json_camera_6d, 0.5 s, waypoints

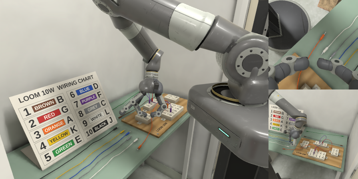R 65 123 866, -8 100 -3, -99 -8 -11, 14, tips 0 -20 158, 30 124 157, 0 17 160, -30 123 159. Base. Camera 562, 1 -92 -38
{"arm": {"position": [0.065, 0.123, 0.866], "rotation": [0.111, -0.024, -0.994, -0.991, -0.083, -0.108], "gripper": 0.014, "thumb": [0.000, -0.020, 0.158], "index": [0.030, 0.124, 0.157], "middle": [0.000, 0.017, 0.160], "ring": [-0.030, 0.123, 0.159]}, "base": [0.000, 0.000, 0.000]}

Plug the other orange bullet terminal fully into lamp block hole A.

{"arm": {"position": [0.038, 0.191, 0.845], "rotation": [-0.228, -0.343, -0.911, -0.905, -0.271, 0.329], "gripper": 0.014, "thumb": [0.000, -0.020, 0.158], "index": [0.030, 0.124, 0.157], "middle": [0.000, 0.017, 0.160], "ring": [-0.030, 0.125, 0.157]}, "base": [0.000, 0.000, 0.000]}
